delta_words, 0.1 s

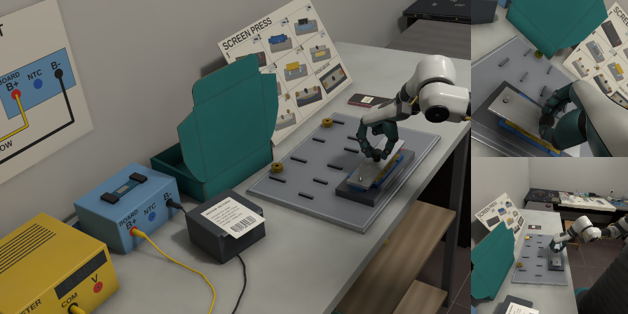R 232 691 1068, -3 100 2, -80 -3 60, 17, tips 15 32 124, 24 63 125, 6 65 125, -10 43 56, -22 42 51. Base. Camera 771, -6 53 85, 99 12 0

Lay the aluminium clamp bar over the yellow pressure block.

R down 1 tipaway 0 close 15t500516495i499493498m500491497r500500500l500500500 B500500500
